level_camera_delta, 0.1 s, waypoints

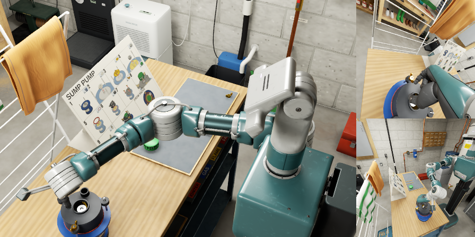R -333 1010 708, 3 100 -4, -38 5 92, 17, tips 15 25 125, 15 71 126, 6 43 74, -10 41 65, -21 39 59. Base. Camera 1194, -1 70 72, 100 1 0

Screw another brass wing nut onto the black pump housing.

R465502500500500500497t500499500i501494499m500500500r500500499l501500499 B500500500
